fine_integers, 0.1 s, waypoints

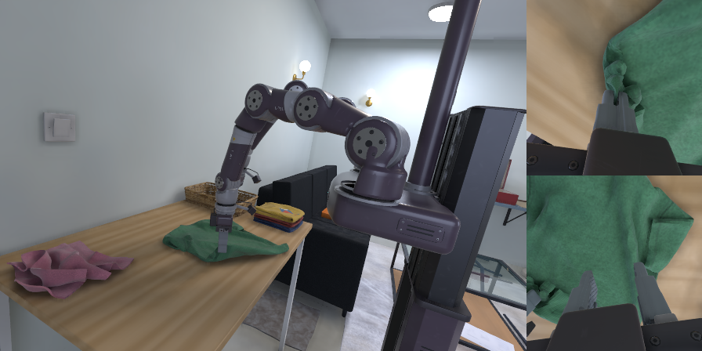R 543 -87 143, 14 4 -99, 20 -98 -1, 45. L 452 80 48, -6 3 -100, 50 -86 -6, 4. Base. Camera 69 758 463, 37 -91 -19, -91 -40 14
54343,-8732,14263,-30966,-3101,-2215,4499,45185,7996,4788,-29910,-8053,821,353,0,0,0

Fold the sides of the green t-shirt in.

58818,-4174,8599,-30511,-4283,-3839,4499,45171,7968,4736,-29921,-8060,799,372,2,4,1
